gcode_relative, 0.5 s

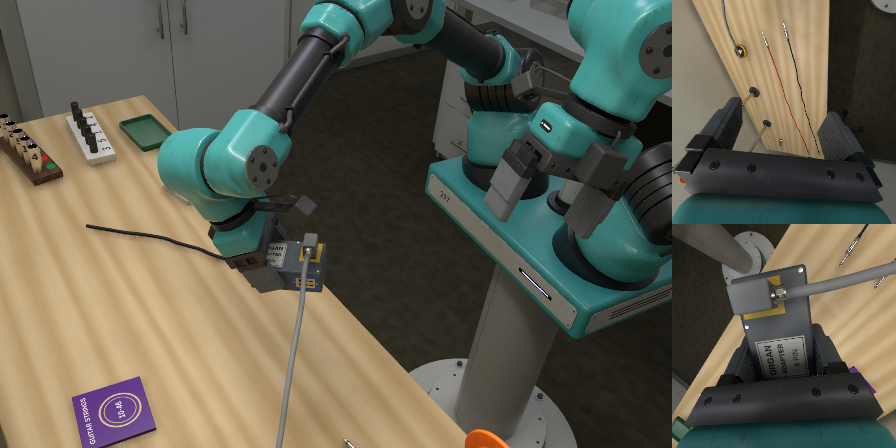R 649 74 217, -44 18 -88, 55 83 -10, 60. L 465 336 443, 32 0 -95, -92 26 -31, 94. Camera 922 701 836, -40 -68 -62, -89 46 7

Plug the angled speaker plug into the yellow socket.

T1 G91 G1 X18.4 Y-12.3 Z-103.6 A1.6 B-5.9 C4.9 S49.9
